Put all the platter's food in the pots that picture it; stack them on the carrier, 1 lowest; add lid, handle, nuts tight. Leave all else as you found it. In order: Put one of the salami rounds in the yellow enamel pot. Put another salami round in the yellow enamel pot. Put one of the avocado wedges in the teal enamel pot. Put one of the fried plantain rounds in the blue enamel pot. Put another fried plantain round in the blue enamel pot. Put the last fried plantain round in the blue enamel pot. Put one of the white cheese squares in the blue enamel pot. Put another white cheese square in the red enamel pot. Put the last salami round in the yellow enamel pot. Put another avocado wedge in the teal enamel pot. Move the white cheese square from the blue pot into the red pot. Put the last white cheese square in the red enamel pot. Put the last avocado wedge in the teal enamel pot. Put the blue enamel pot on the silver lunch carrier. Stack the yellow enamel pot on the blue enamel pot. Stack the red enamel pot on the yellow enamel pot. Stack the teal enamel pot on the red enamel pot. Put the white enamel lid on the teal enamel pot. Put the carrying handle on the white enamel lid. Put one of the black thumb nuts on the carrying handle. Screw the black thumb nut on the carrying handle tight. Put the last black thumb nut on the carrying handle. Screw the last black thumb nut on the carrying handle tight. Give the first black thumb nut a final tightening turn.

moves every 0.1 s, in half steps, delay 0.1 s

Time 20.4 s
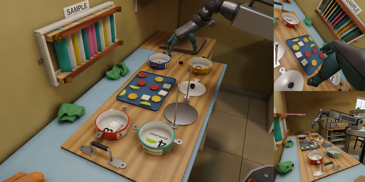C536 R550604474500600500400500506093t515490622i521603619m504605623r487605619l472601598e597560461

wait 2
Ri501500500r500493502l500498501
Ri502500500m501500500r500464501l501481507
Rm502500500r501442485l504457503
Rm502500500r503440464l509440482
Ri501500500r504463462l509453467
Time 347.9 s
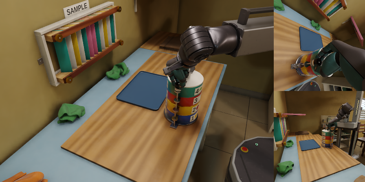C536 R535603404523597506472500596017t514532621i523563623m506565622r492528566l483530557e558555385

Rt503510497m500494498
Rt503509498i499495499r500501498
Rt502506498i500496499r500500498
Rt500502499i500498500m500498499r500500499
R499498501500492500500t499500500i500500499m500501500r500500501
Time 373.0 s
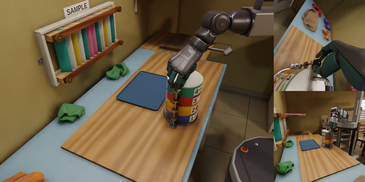C536 R536603404483597518430501428022t516529622i524566623m506565623r491531578l482532570e586555421

R497502503497494500500t499500500i500501500m500499500
R497504503499502499500t500514496i499495499m500494497r500499497l501500499
R497502503499526499500t502527489i498489497m499487494r500499496l501499496
R496502501500552500500t503533484i498485495m499484492r500499496l502499496
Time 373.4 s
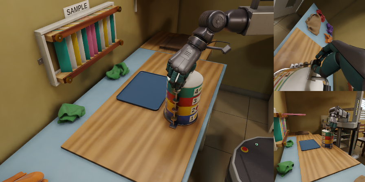C536 R536604404484597517429501430017t516530621i523562622m506563622r491531577l482532568e585555422

R494502500500564500500t503530486i498488496r500499496l502499496
R493500501500566500500m499483492r500499496l502500496
R494500503501566501500t507528488i499492498r500499496l501499496
R494500503501562501500t508526489i499493498m500485493r500499496l501499496
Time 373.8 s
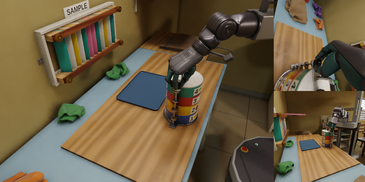C536 R535604404494597523404501470016t512531621i523560621m505563622r492529572l484531563e588556411

R496500504501538501500t508521492i499496499m501489496r500499496l500499496
R497500503500514500500t508517494i499497500m500491497r500499496
R498500504500504500500t509514495i499499500m499492497r500499496
Rt509511497i499500500m500493498r500500496l501501499
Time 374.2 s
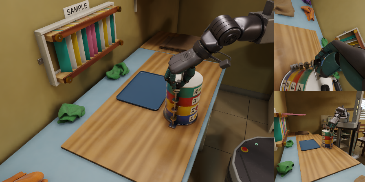C536 R535604404497597524401500487017t512531621i524561622m506564623r492528568l483530559e587556407

Rt508508498i499501500m500494498l501501499
R499502501500504500500m500492497r500500497l500501499
R497502503499528499500t508511497i499499500r500500497
R494502503499552499500t507513495i499498499m500490496
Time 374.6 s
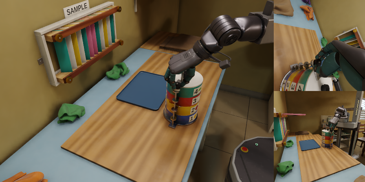C536 R535604404499597524400500495017t518531622i524562622m506565623r492528565l483531557e587555405

R496502504501564499500t502513496i499496499m500489496
R497500505501566499500t500509497i499497499m499491497r500501498
R496500504501566499500t501514495i499495499m499488495
R497500505500562500500t503516494m499487495
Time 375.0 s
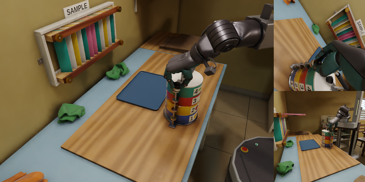C536 R534604404511597521409501542017t516531621i523561622m506565623r492529564l483531556e579555395

R498500504501540501500t504516494
R501500504t506516494i499498499m499488495
Rt507515495m499489496
Rt507514495i499499499m499490496
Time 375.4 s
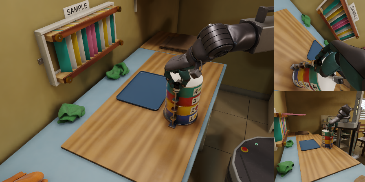C536 R534604404513597520418500557017t515531622i523561622m507566623r492529564l483531556e576556391

Rt505510497i499499500
R501500504499500499500t501503499i500499500m500497499r500500499
Rt499500500i500499500m500501500r500499500
Rt500499500i500500499r499500500
R501500501500492500500i500501500m500501500r500501500
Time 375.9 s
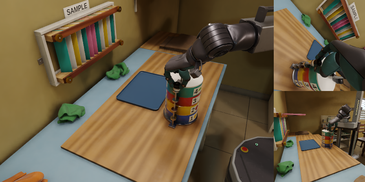C536 R534604404514597520418500557019t514530622i524562622m507567624r492528565l483531557e575555391

R503500503500460500500t500499500i500501500r500501500
R505500503499426499500t500497500i500503501m500503500r500500499
R505498503499410499500
R504498502497406500500t500501500i499500500m500499500
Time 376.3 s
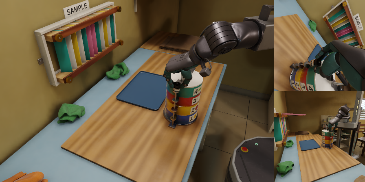C536 R535604405507597524403501524024t515528622i524565622m507569624r492529565l483531557e584555400

R503500500497406503500i499498500m500498500
R503500503497412503500i500502500m499497499r499502513l499501514
R501500504499444501500t500505500m499494499
R498500504499478501500t500509498i500498500m499494498r499502509l500502510
